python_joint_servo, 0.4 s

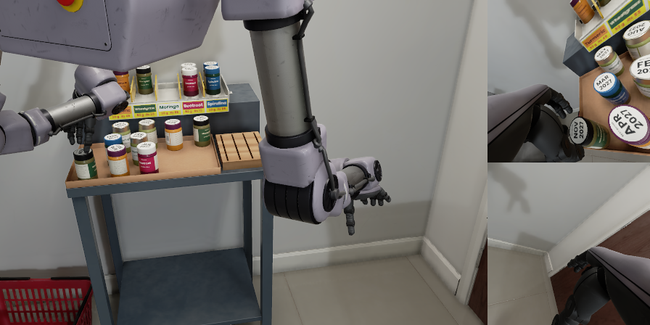R joints 3 6 72 164 28 -166, 513 -245 741, 18 -21 -96, 98 -6 20, 96, tips 15 -12 123, 26 105 124, 5 106 125, -16 106 122, -40 102 103. L joints -24 15 117 -26 -94 71, 252 437 895, -21 7 -97, -33 -94 0, 56, tips 15 -11 125, 24 -83 126, 5 -82 125, -11 -40 66, -27 -38 60. Torso joints 560. Base. Camera -425 -476 1365, 76 46 -45, 51 -86 -2
right.servo_j([0.052, 0.104, 1.256, 2.869, 0.488, -2.904])
right.gripper.move(0.096)
right.move_thumb(0.015, -0.012, 0.123)
right.move_index(0.026, 0.105, 0.124)
right.move_middle(0.005, 0.106, 0.125)
right.move_ring(-0.016, 0.106, 0.122)
right.move_little(-0.040, 0.102, 0.103)
left.servo_j([-0.419, 0.254, 2.044, -0.445, -1.644, 1.232])
left.gripper.move(0.056)
left.move_thumb(0.015, -0.011, 0.125)
left.move_index(0.024, -0.083, 0.126)
left.move_middle(0.005, -0.082, 0.125)
left.move_ring(-0.011, -0.040, 0.066)
left.move_little(-0.027, -0.038, 0.060)
torso.move(0.560)
base.move(0.000, 0.000, 0.000)

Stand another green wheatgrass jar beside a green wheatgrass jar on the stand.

left.servo_j([-0.416, 0.232, 1.965, -0.464, -1.572, 1.255])
left.gripper.move(0.046)
left.move_thumb(0.015, -0.016, 0.125)
left.move_index(0.024, -0.077, 0.126)
left.move_middle(0.005, -0.076, 0.125)
left.move_little(-0.027, -0.038, 0.059)
